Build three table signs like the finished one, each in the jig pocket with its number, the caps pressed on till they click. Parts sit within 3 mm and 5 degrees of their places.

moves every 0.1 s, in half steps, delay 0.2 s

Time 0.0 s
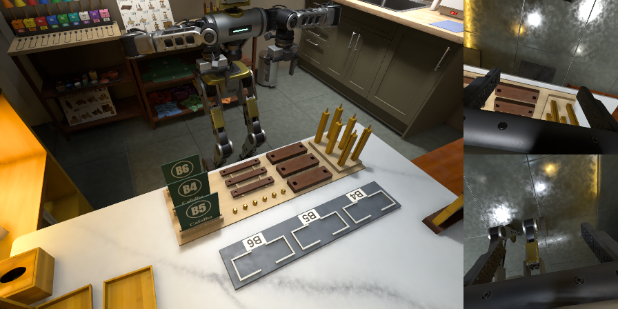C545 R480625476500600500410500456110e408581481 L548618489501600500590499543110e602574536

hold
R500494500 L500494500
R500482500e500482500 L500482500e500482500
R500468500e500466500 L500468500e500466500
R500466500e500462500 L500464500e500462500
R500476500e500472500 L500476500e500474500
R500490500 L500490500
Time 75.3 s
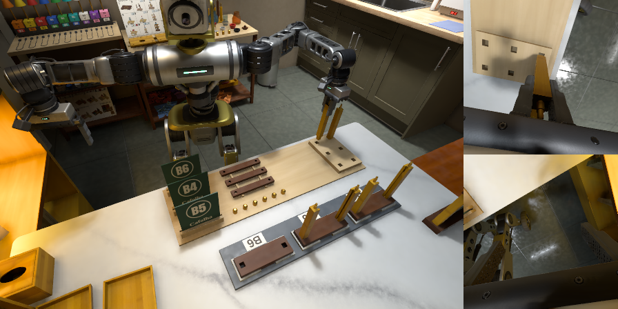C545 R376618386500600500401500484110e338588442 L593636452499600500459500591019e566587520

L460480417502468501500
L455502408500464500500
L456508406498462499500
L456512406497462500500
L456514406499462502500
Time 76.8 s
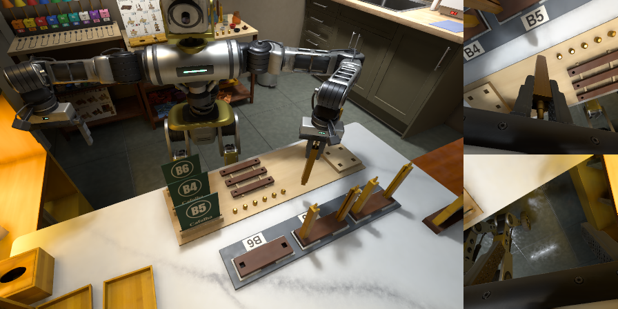C545 R376618386500600500401500484110e338588442 L560631381500600501402500519019e595586444

L455514408500462500500
L455514408500462500500
L457512407497464500500
L458512410497464500500
L461516418498470499500
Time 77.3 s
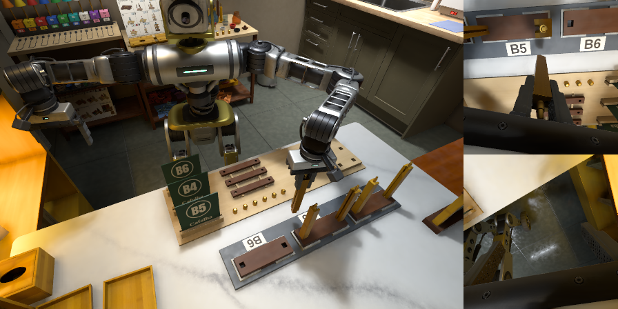C545 R376618386500600500401500484110e338588442 L547635356500600501401500484019e583589417

L468518429500476500500
L480518452
L489518475
hold
L501504498
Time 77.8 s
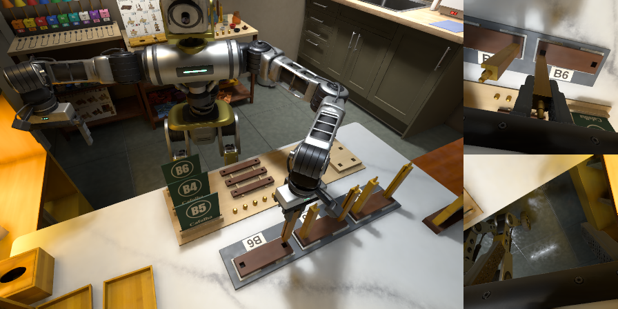C545 R376618386500600500401500484110e338588442 L538639335500600501408500460019e567590401

hold
hold
L503502500498498499500
L507506498
L506510499
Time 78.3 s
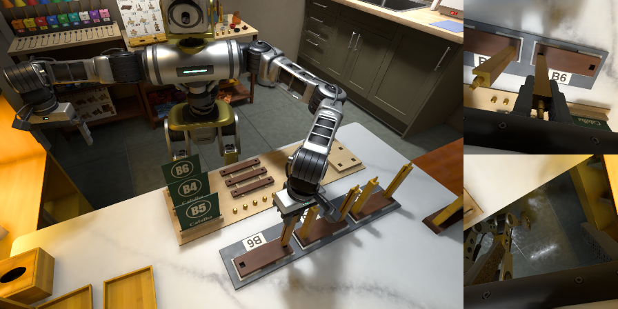C545 R376618386500600500401500484110e338588442 L537641334500600500408500460019e566591400

L503512500
L500514500
L500518500
L500520500
L500518500
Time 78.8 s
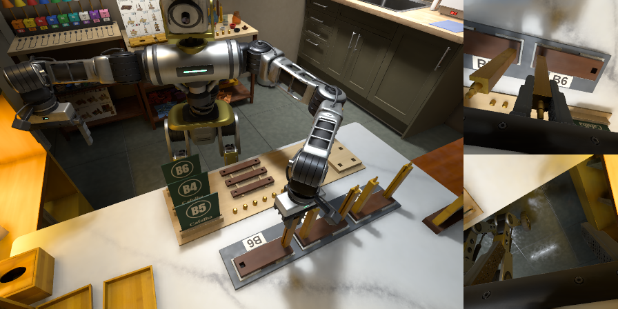C545 R376618386500600500401500484110e338588442 L538644334500600499409500459019e567592401

L500512500
hold
hold
L500500500
hold
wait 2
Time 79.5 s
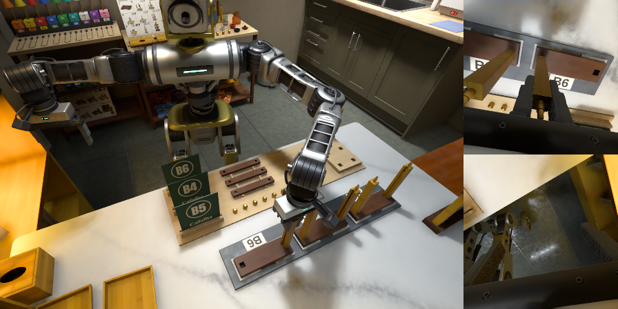C545 R376618386500600500401500484110e338588442 L538646334501600500409500459019e566594401

L500500500500500500527
hold
hold
hold
hold
L495502512
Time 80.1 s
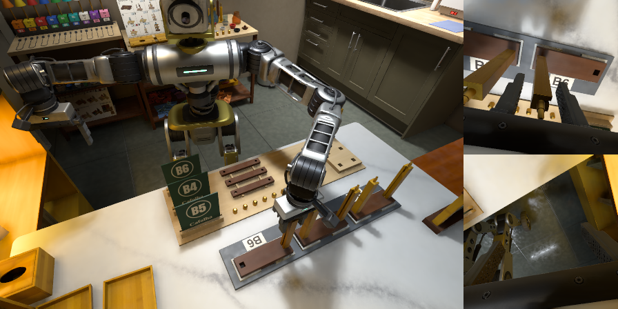C545 R376618386500600500401500484110e338588442 L538647334501600500409500459046e566594401

L491504529
L492500556
L495496584
L511492600
L531488601
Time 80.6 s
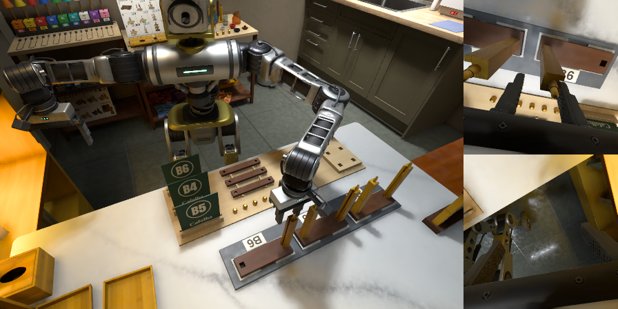C545 R376618386500600500401500484110e338588442 L537647343501600499409501459046e571594405

L547486599
L558486595
L562486591
L562484591
L564484592
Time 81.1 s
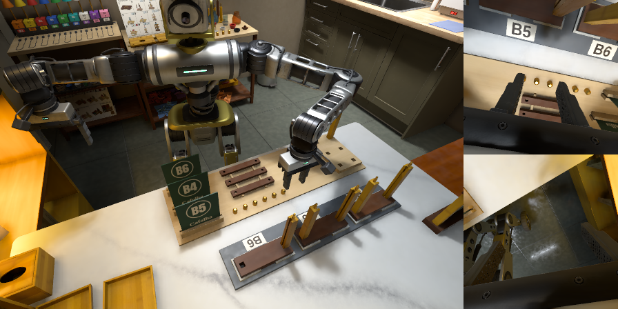C545 R376618386500600500401500484110e338588442 L547643370501600499409500459046e588593427

L564486592
L564484589
L564484589
L564486589
L564484589
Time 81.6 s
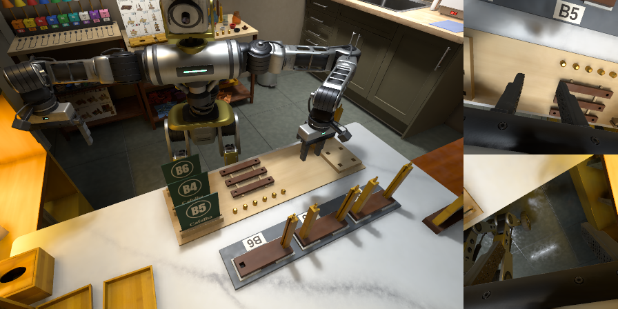C545 R376618386500600500401500484110e338588442 L565639395500600499409500459046e596586457

L562484591e471474616
L562484591e460480610
L564486589
L564486589
L564484589
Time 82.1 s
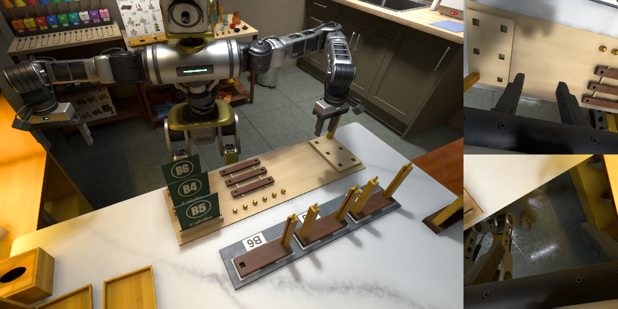C545 R376618386500600500401500484110e338587442 L582635421500600499409500459046e590578490

L562484591
L562486591501500498500e446494559
L564486589e451500550
L557490581e459500536
L549496572e470498524
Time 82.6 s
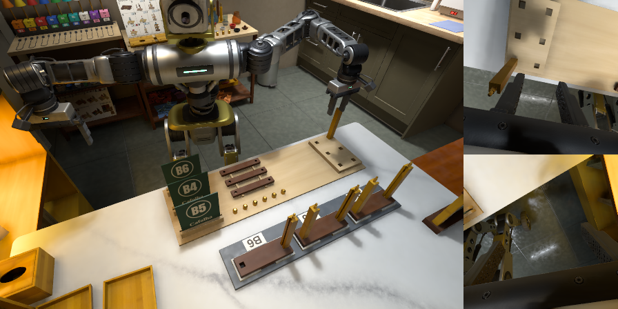C545 R376618386500600500401500484110e338588442 L599631446500600499409500459046e574574512

L536504551e480504517
L521510528e490504509
L508510512
hold
hold
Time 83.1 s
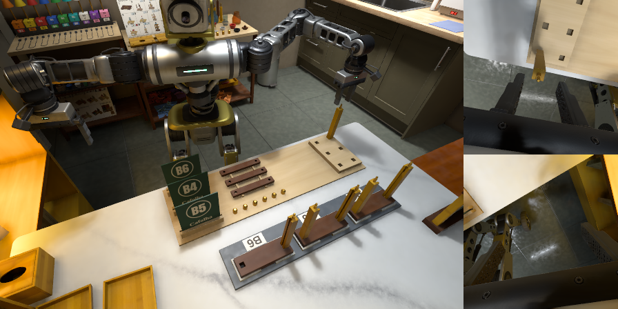C545 R376618386500600500401500484110e338587442 L609631460500600499409500459046e566575519

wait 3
L501498498
hold
L501500498
hold
hold
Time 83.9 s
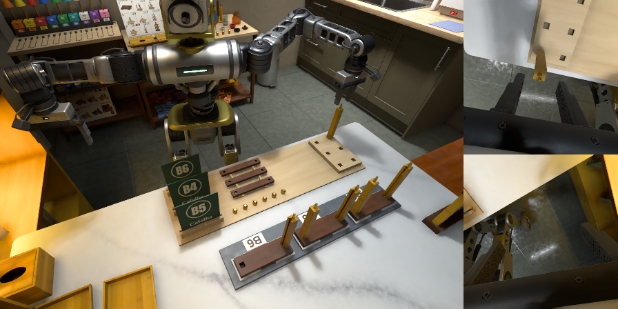C545 R376618386500600500401500484110e338588442 L609631460500600500409500459046e566575519

L500512500
L500524500
L500540500
L501552498
L501556498
L500554500502498501500e509516495
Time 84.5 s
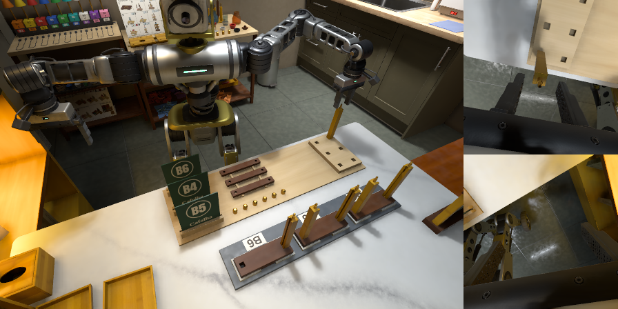C545 R376618386500600500401500484110e338588442 L609636460500600500409500459046e566575519

L500540500
L501524498
L500510500
hold
hold
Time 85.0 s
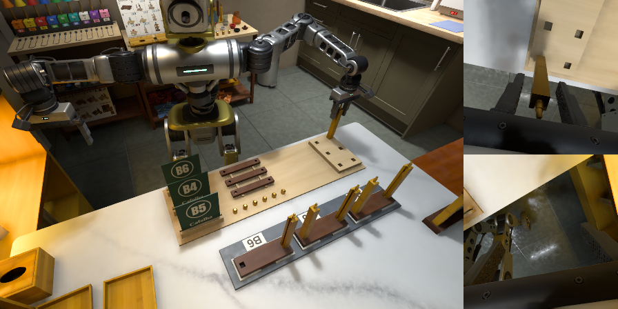C545 R376618386500600500401500484110e338587442 L609649460500600500409500459046e569578518

L500500500500500500460
L500500500500500500460
L500500500500500500462
hold
hold
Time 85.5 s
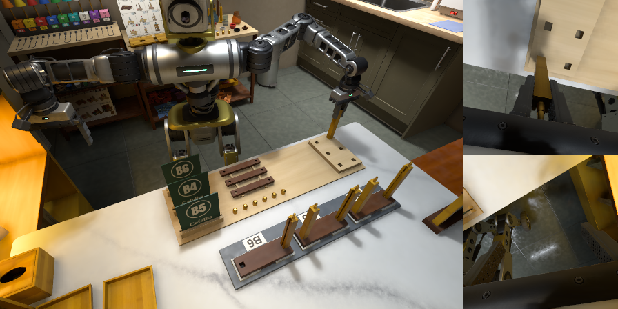C545 R376618386500600500401500484110e338587442 L609649460500600500409500459019e569578518

hold
hold
hold
L500500503
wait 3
L500486500
L500466500
L497436497
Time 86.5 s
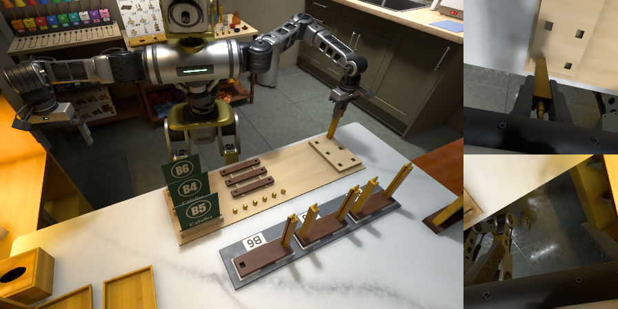C545 R376618386500600500401500484110e338587442 L609649460500600500409500459019e568578518

L494412492e493484502
L484406479500504500500e502486494
L471416460500510500500e512488489
L453446438500520500500e526492478
L440478422500526500500e539498462
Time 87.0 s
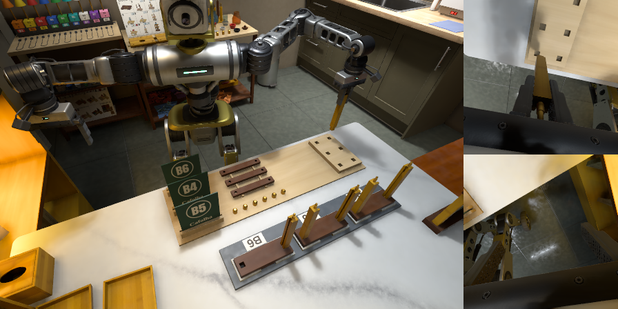C545 R376618386500600500401500484110e338588441 L607628457500600500408500461019e567574518

L437498413500528500500e547500453
L435508412499530502500e552506444
L434512411499530502500e555508434
L432512412499528502500e556512424
L434510414500528500500e556520411
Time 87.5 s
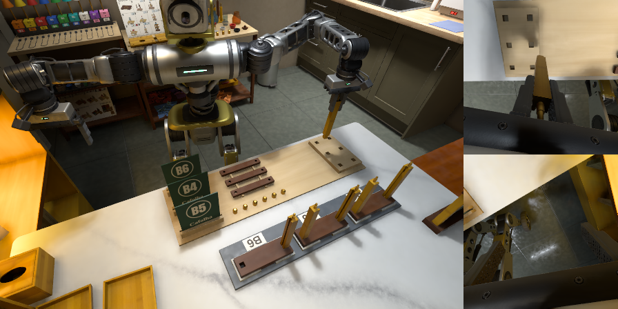C545 R376618386500600500401500484110e338588442 L590624435500600500401500485019e578574508

L435510412500530500500
L435510412499530502500
L434510414499530502500
L435510412500530500500
L435510412500528500500
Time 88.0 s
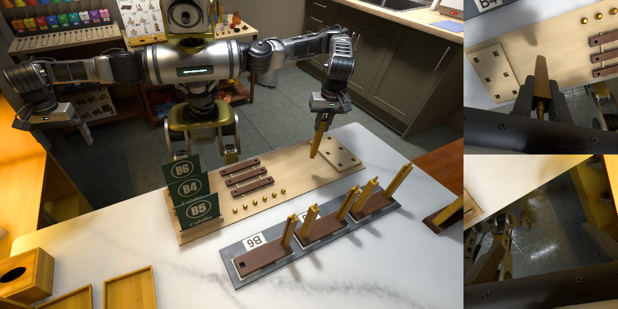C545 R376618386500600500401500484110e338588442 L572627410500600500401500513019e593579482

L434510414499528502500
L432508412497530500500
L432510412498530499500
L434510414500528500500e467520389
L435510412499530502500e458510395
